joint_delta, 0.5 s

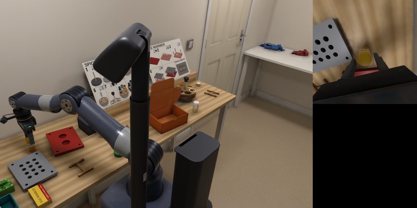R joints -20 66 34 0 80 114, 670 220 74, 0 -1 -100, 100 -7 0, 54. Torso joints 519. Base. Camera -466 547 902, 57 -64 -50, -73 -68 5

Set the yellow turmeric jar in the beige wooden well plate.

R500501499500501500471 B500500500
